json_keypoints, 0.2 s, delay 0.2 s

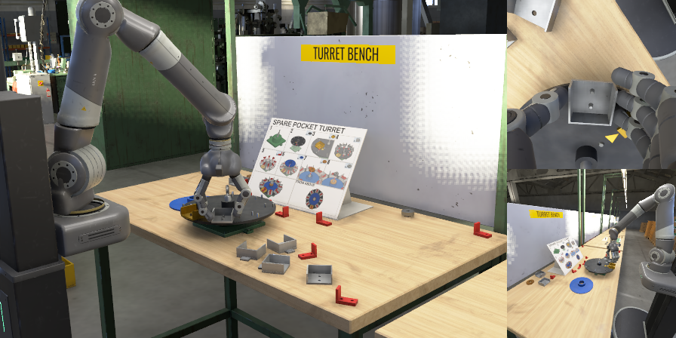R 416 -136 952, -1 0 -100, -72 69 1, 59, tips 0 -41 176, 30 32 177, 0 41 178, -30 40 178. Base. Camera -564 -1423 1450, 63 74 -23, 76 -65 -3
{"arm": {"points": [417.3, -136.0, 1071.8, 444.9, -162.9, 951.5, 388.0, -108.4, 952.1], "thumb": [0.0, -40.9, 175.8], "index": [30.3, 32.1, 177.4], "middle": [0.0, 41.2, 178.4], "ring": [-30.3, 40.5, 178.3]}, "base": [0.0, 0.0, 0.000]}

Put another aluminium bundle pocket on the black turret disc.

{"arm": {"points": [416.9, -144.9, 1110.6, 447.1, -175.1, 990.3, 385.4, -114.0, 990.8], "thumb": [0.0, -45.9, 175.8], "index": [30.3, 42.8, 177.5], "middle": [0.0, 43.7, 177.4], "ring": [-30.3, 43.5, 178.3]}, "base": [0.1, 0.0, 0.000]}
